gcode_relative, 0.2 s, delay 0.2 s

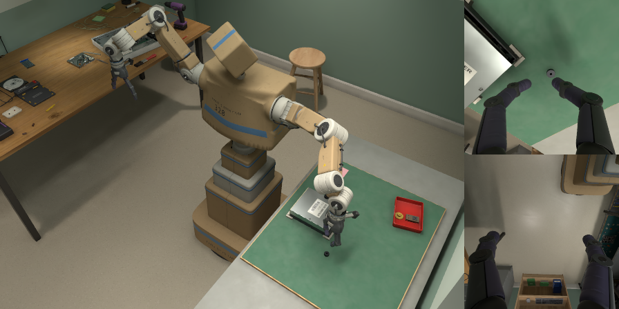R 309 -468 268, 0 0 -100, 0 100 0, 126, tips 0 -74 146, 0 74 147. L 350 644 95, -1 -1 -100, 62 79 -1, 31, tips 0 24 146, 0 -24 146. Base. Camera 1236 888 1386, -56 -44 -70, -60 80 -2

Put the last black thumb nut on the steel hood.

T1 G91 G1 X-0.5 Y0.6 Z0.4
T2 G91 G1 X2.0 Y1.9 Z-10.2 A0.0 B0.1 C1.5 S30.9
